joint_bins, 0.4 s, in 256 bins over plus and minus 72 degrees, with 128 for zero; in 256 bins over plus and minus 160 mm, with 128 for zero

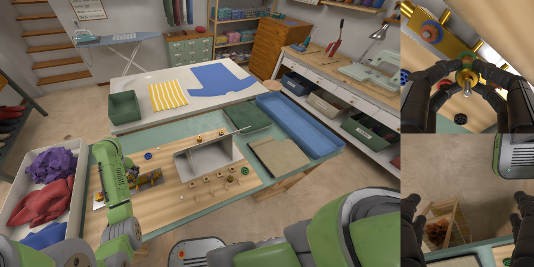R joints 85 -48 83 74 125 141 -50, 106 -496 159, 0 0 -100, 0 100 0, 126, tips 18 -74 147, 18 74 147, -18 74 147, -18 -74 147. L joints 17 -1 27 88 117 152 66, 461 315 112, 1 0 -100, -84 55 0, 12, tips 19 14 146, 18 -14 146, -18 -13 145, -18 14 145. Torso joints 806. Base. Camera 109 -8 829, 64 -7 -76, -10 -99 0

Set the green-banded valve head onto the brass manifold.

128 128 128 128 128 128 128 255 128 128 128 128 128 128 128 128 128 128 128 128 127 130 120 130 136 118 137 0 128 128 128 129 128 128 129 128 129 129 129 129 128 128 128 128
